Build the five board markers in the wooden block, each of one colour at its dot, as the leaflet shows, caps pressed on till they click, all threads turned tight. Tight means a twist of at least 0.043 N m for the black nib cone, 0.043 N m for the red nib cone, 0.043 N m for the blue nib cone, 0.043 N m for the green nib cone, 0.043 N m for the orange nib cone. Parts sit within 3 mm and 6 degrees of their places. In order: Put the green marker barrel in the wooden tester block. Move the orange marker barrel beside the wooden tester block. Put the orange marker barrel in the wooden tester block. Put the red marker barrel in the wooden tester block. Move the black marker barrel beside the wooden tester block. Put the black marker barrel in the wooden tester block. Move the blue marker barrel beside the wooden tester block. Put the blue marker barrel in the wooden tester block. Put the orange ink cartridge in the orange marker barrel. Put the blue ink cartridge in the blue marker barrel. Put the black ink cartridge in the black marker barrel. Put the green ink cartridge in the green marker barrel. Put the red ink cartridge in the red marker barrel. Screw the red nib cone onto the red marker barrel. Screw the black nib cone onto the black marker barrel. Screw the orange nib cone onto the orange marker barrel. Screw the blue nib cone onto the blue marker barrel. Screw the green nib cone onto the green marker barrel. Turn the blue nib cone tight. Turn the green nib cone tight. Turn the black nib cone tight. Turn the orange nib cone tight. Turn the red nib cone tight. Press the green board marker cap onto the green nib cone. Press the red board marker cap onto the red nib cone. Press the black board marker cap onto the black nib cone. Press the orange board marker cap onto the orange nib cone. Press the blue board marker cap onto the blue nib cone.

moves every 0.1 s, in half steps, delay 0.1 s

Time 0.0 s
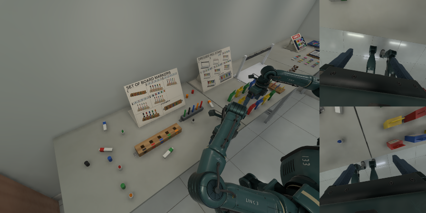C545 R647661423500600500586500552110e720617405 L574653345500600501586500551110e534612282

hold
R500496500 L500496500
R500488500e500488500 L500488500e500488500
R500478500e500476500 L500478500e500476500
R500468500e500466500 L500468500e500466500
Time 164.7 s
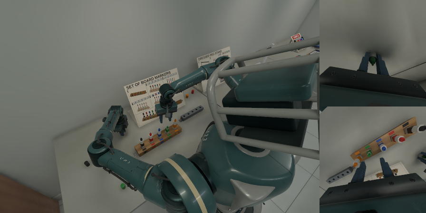C545 R509662383500600499409499459042e578589410 L440699388500600501517499599021e446625314

R550488545500392500500
R552492545500392498500 L500492500
R549494543500394498500e558508517 L502474500
R549496543500394500500e558506513 L516444501500496500500
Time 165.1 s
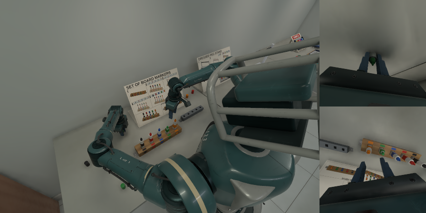C545 R519659392500600499464499407042e591592415 L440699387500600501517499599021e446624314

R552496545500392500500 L542416498500488500500
R552498545500392500500 L571404498500484500500
R549500543502394500500 L593412498500482498500
R552504545502392500500 L610426499500480498500
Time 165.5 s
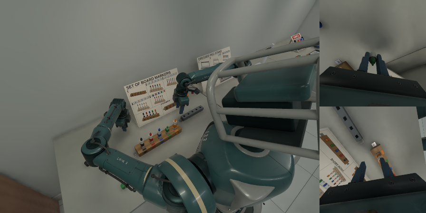C545 R530658401500600499540499408042e604594418 L448683387500600501510499599021e444617312

R549506543500394500500e558514503 L618438497498478500500e506466519
R550508545500394498500e553510500 L626448498498478500500e512468530
R549510543500394498500e553512498 L628458497498478498500e520476537
R549512541500394500500e552516496 L628468497500478498500
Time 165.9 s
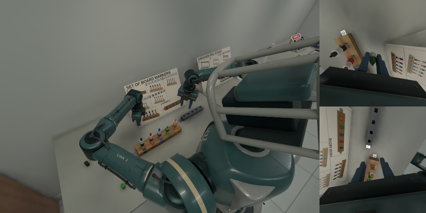C545 R541659411500600500593500463042e616598418 L473669386500600501495499600021e445610315

R547516542500394500500e548516495 L630476497500478498500
R547524542502394500500 L630494497500480498500
R542532539502400500500 L618518497500484500500
R532534530500418500500 L591532496500488500500
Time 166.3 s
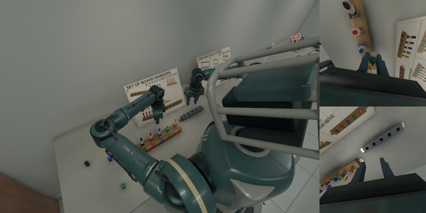C545 R551663420500600500592500538042e627601417 L500664385500600501480499598021e452608326

R520532518500450500500 L549534499
R509524506502476500500 L516526499500498498500
R502510502502490500500 L502514500
R500502500
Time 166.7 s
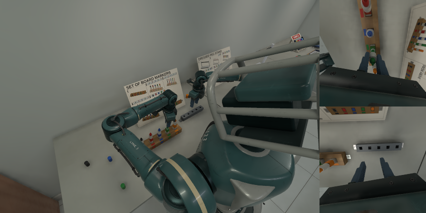C545 R556669424499600500569500572042e631605416 L512670384500600500474500597021e457612332

hold
hold
hold
L500510500
L498520502
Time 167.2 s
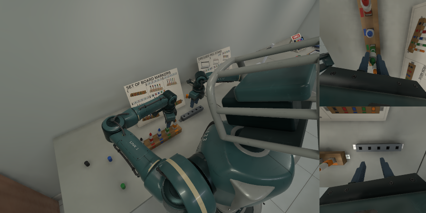C545 R556670424499600501568500573042e631605416 L512671384501600500474500597021e457612332

L498526502
L500524500
L500518500
L500512500500504500500
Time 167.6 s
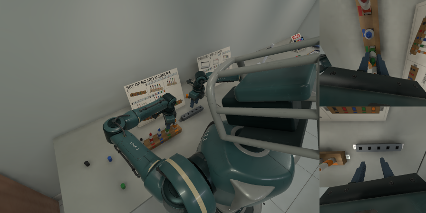C545 R556670424499600501568500573042e631605416 L512676384501600500474500597021e458614332

L500508500500532500500
L502504500500564500500e503492504
L500502500500590500500
L500502500500606500500
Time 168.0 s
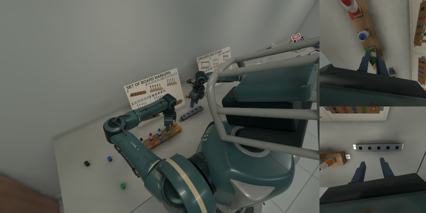C545 R556670424499600501568500573042e631605416 L512677384500600500505500600021e458614332

L500502500500612500500
L500502500500614500500e500498500
L500502500500614500500
L500502500500614500500e500496500
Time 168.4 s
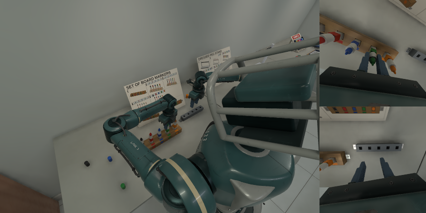C545 R556670424499600501568500573042e631605416 L512677384501600501576499565021e458614332

L500502500500614500500
L500502500500614500500
L500502500500612500500e500496500
L500502500500612500500
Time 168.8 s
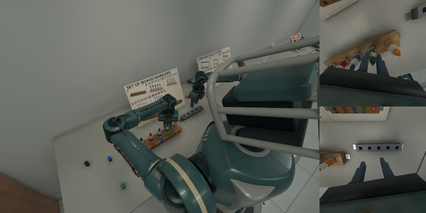C545 R556670424499600501568500573042e631605416 L512677384501600501599499487021e458614332

L500502500500614500500
L500502500500612500500e503496504
L500502500500612500500
L500502500500612500500
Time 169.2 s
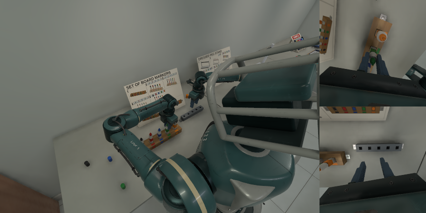C545 R556670424499600501568500573042e631605416 L513677384501600501558500418021e458613332

L500502500500614500500
L500502500500614500500e500498500
L500502500500614500500
L498502500500612500500e500496500
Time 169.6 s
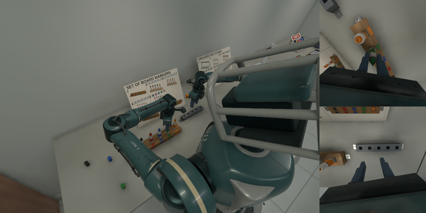C545 R556670424499600501568500573042e631605416 L513677384501600500478501402021e458613332

L498502500500612500500
L500502500500612500500
L500502500500612500500e500498500
L500502500500614500500
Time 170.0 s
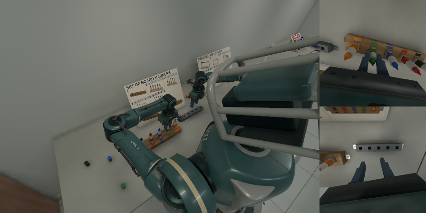C545 R556670424499600501568500573042e631605416 L513677384501600500414501449021e458612332

L498502500500614500500
L498502500500612500500e498496498
L498502500500598498500
L500502500500580500500
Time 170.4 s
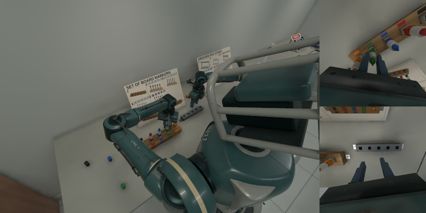C545 R556670424499600501568500573042e631605416 L512677384500600500404500528021e458612333

L500502500500548500500
L500502500500518500500
hold
hold
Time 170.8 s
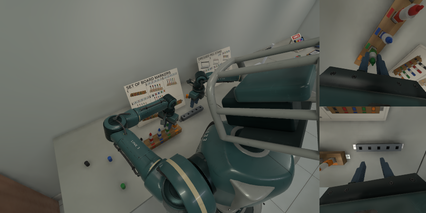C545 R556670424499600501568500573042e631605416 L512677384500600500417500555021e458612333

L500502500500498500515
hold
L500500500
L500496500
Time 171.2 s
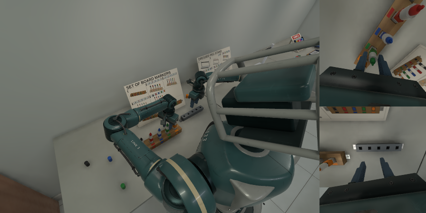C545 R556670424499600501568500573042e631605416 L512678384500600500416500555035e458612333

L500482500500492500500
L498468500500480500500
L498456498500448500500e497474496
R500498498500500500494 L495450497500416500500e495468493
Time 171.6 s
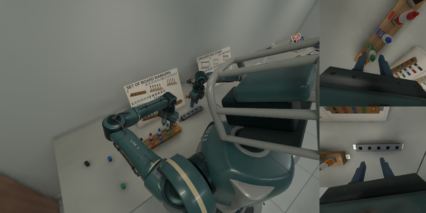C545 R556670424499600501568500573042e631605416 L512673384501600500411501545036e458610332

R492488491 L484452489500398500500e486468482
R480480482500498500500 L469458480500392500500e475470468
R453474458500490500500 L460468471500390502500
R428472435500482498500e425478513 L455474468500388502500
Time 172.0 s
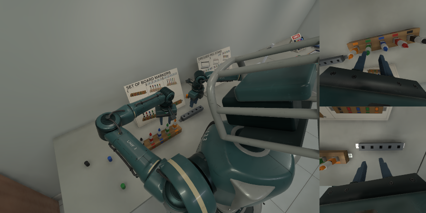C545 R553667421499600501567500574036e630604416 L508663381501600500404501473036e455604329

R413480421500476498500e409478512 L455482468500390500500
R408488416500472500500e397486506 L453486467500390500500
R408494414498470500500e396492500 L453490467500390500500
R408498414498470500500 L451492467500388500500
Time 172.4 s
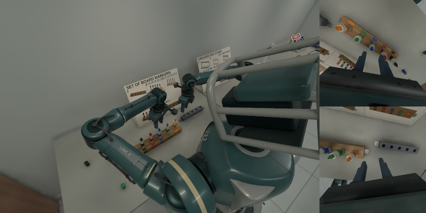C545 R535663404500600500552500585036e612600419 L498660374500600501453501412036e448600319

R408506414498470500500 L452496465498388500500
R412514417500470500500 L452500465498388500500e477494447
R430526436500472502500 L452502465500390500500e482494449
R450540455500472502500 L452506465500390500500e484496448
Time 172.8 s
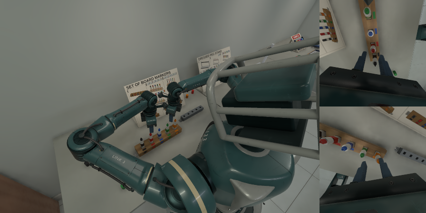C545 R516665387501600500532500595036e588601416 L487659367500600501532501405036e443599308

R475554476498472500500 L453514467498390500500e484502448
R493556495498474500500 L457520470500392500500e487508454
R500548502500480502500 L465530476500388500500e488514462
R500534500500486502500 L476538482500388500500e493514477
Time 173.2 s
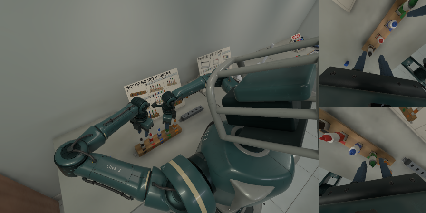C545 R511676382500600499513501599036e579606413 L477662360500600501591500458036e439600297

R500518500 L488538490498390500500e496512491
L495532497498392500500e498510498
L500530500500388500500e501508506
L500528500500390500500
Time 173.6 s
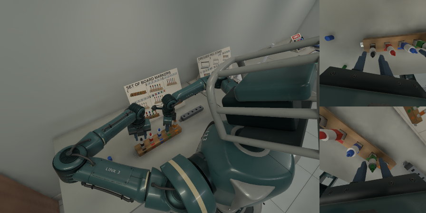C545 R511679382500600499509501600036e579609414 L475670359501600500593499537036e438602294

L500528500500394500500
L500528500500402500500
L500524500500430500500
L500518500500454500500
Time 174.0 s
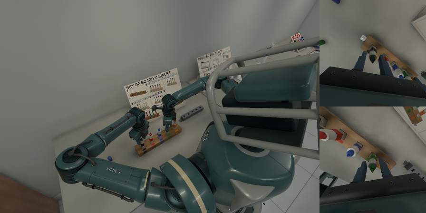C545 R511679382500600499509501600036e579609414 L475676359501600500544499590036e438605294

L500510502500478500500
hold
L500500500
hold
R500500498500500500483 L500500500500500500483
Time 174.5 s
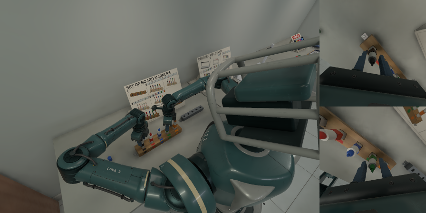C545 R511679382500600499509501600036e579609414 L475678359501600500531499595036e438607295

L500500500
hold
hold
R500500500500504500500 L500500500500506500500
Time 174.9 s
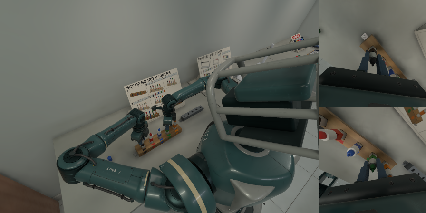C545 R511679382500600499509501600021e579609414 L475678359501600500531499595021e438607295

R500500500500532500500 L500500500500534500500e500492500
R500500500500564500500 L500500500500568500500
R502500500500588500500 L500500500500596500500
R502502500500602500500 L500500500500612500500e500498502
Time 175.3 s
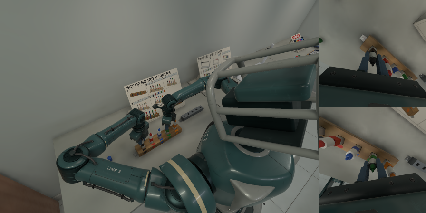C545 R511679382500600499532501595021e579609414 L475678359501600500553499585021e438606295

R502502500500608500500 L502500500502618500500
R502502500500610500500e500496500 L502500500502620500500
R502500500500612500500 L502500500500622500500
R502500500498610500500 L502500500500620500500
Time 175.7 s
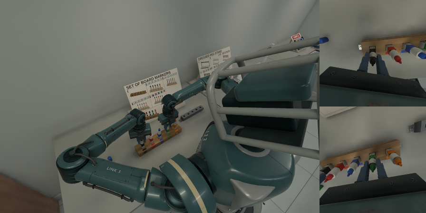C545 R511679382499600499589501545021e579609414 L475678359501600501599499516021e438606295

R502502500498610500500 L500500498500620500500e500496498
R500502498500612498500 L500500498500622500500
R500502498500612498500e498492498 L500500498500622500500
R500500498500612500500 L502500500500622500500e500498500
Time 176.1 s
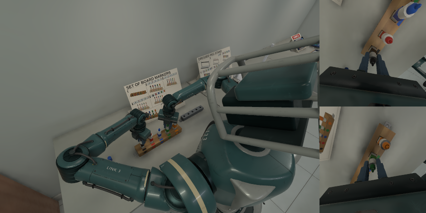C545 R511679382499600499594500466021e579609414 L475678359500600501575500433021e438605295

R502500498500612500500 L500500500500620500500
R500502498500610500500 L500500500500620500500
R500502498498610500500 L500500498500622500500e499498496
R500502498498612500500 L500500498500622500500
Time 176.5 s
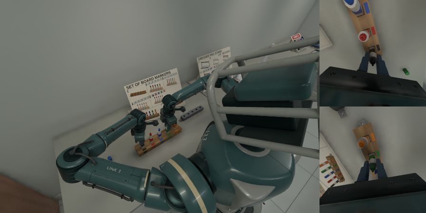C545 R511679382499600500540500408021e579607413 L475678359500600501496501400021e438606295

R500500500498612500500 L500500500500622500500
R500500500500612500500 L498500500500622498500e500496500
R500502498500612500500 L498500500500620500500
R498502498500610500500 L500500500500618500500
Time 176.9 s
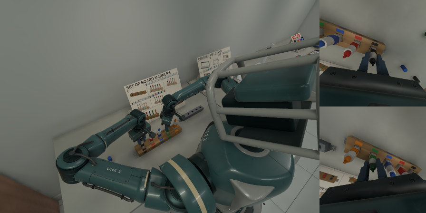C545 R511679382499600500460499408021e579608413 L475678358501600501419501441021e438605295

R498500500498612500500 L500500500500608500500
R498500500498610500500 L498500502500588500500
R500502500498598500500 L500500500500552500500e500494500
R500502500500580500500 L500500500500512500509
